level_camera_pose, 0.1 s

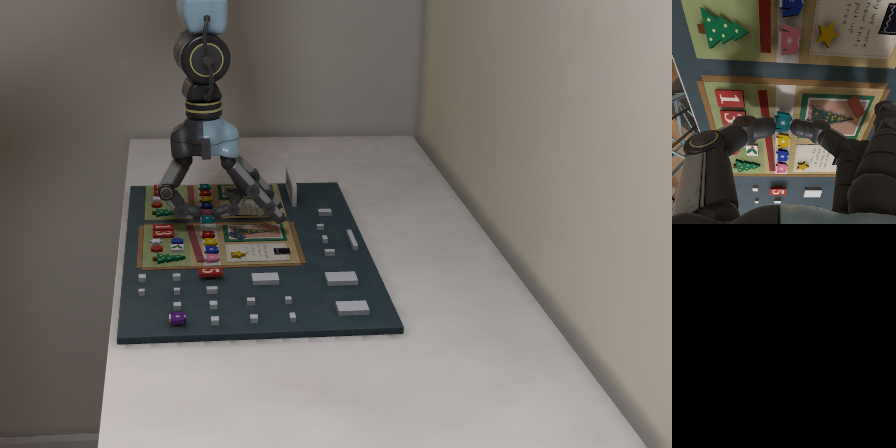R -199 649 1786, 3 100 0, 99 -2 14, 16, tips 0 -22 158, 30 118 162, 0 18 160, -30 118 163. Camera 1542, 1 34 94, 100 -3 0
R450662696503600500599498514016t500500500i500500500m500500500r500500500

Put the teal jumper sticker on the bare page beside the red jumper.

R450665701503600500599497514014t500500499i500501499m500498499r500503498
